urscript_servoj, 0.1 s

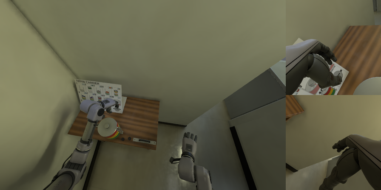R joints -29 12 132 159 53 -170, 362 -267 156, 25 -40 -88, 96 2 27, 96, tips 15 -12 123, 26 105 124, 5 106 125, -16 106 122, -40 102 103. L joints 4 19 114 33 -82 -16, 481 299 196, 0 -1 -100, -89 46 0, 40, tips 15 -19 124, 23 -74 125, 5 -74 125, -11 -40 65, -27 -38 59. Torso joints 587. Base. Head 12 58. Camera 228 14 886, 53 11 -84, 21 -98 0
servoj([-0.4998, 0.2149, 2.3015, 2.7791, 0.9330, -2.9703]) # right
rq_move(0) # right
set_thumb([0.015, -0.012, 0.123]) # right
set_index([0.026, 0.105, 0.124]) # right
set_middle([0.005, 0.106, 0.125]) # right
set_ring([-0.016, 0.106, 0.122]) # right
set_little([-0.040, 0.102, 0.103]) # right
servoj([0.0741, 0.3322, 1.9930, 0.5779, -1.4266, -0.2874]) # left
rq_move(148) # left
set_thumb([0.015, -0.019, 0.124]) # left
set_index([0.023, -0.074, 0.125]) # left
set_middle([0.005, -0.074, 0.125]) # left
set_ring([-0.011, -0.040, 0.065]) # left
set_little([-0.027, -0.038, 0.059]) # left
set_torso([0.587])
set_base([0.000, 0.000, 0.0000])
set_head([0.2065, 1.0037])

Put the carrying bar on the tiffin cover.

servoj([-0.5001, 0.2187, 2.3016, 2.7824, 0.9344, -2.9680]) # right
servoj([0.1466, 0.1690, 1.8333, 0.2881, -1.3410, -0.1609]) # left
set_middle([0.005, -0.075, 0.125]) # left
set_ring([-0.012, -0.040, 0.065]) # left
set_base([0.000, 0.000, 0.0001])
